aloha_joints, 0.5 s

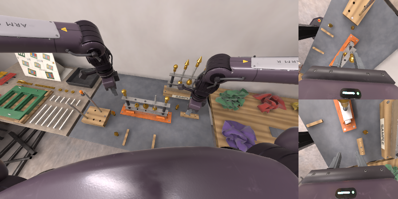R joints 125 62 -133 129 -71 4 91, 365 -261 1081, 0 0 -100, 87 -48 0, 45. L joints 127 28 -128 105 -64 26 -96, 482 139 1155, 0 -1 -100, 98 21 0, 34. Torso joints 881. Base. Camera 126 -10 1579, 55 -6 -83, -11 -99 0
[2.215, 0.493, -2.229, 1.828, -1.111, 0.457, -1.672, 0.31, 2.176, 1.082, -2.330, 2.259, -1.232, 0.073, 1.590, 0.41, 0.881, 0.000, 0.000, 0.000]

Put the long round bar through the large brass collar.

[2.262, 0.752, -2.334, 1.762, -1.226, 0.425, -2.032, 0.31, 2.173, 1.081, -2.331, 2.258, -1.230, 0.070, 1.590, 0.41, 0.882, 0.000, 0.000, 0.000]
